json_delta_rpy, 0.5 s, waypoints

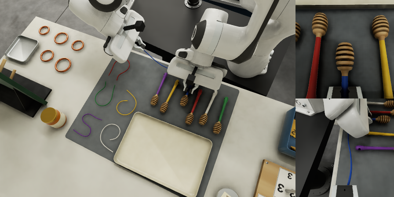R 289 -11 101, -15 75 -64, 98 20 0, 0. L 323 217 20, 70 8 -70, 12 -99 0, 8. Camera 641 302 717, -27 -27 -92, -52 85 -9

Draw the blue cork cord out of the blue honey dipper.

{"right": {"position": {"x": 1.2, "y": 0.7, "z": 8.0}, "rotation": {"roll": 0.2, "pitch": 0.2, "yaw": 0.2}}, "left": {"position": {"x": 0.2, "y": 0.1, "z": -0.1}, "rotation": {"roll": 0.2, "pitch": 0.0, "yaw": 0.0}, "grip": 0.00}}
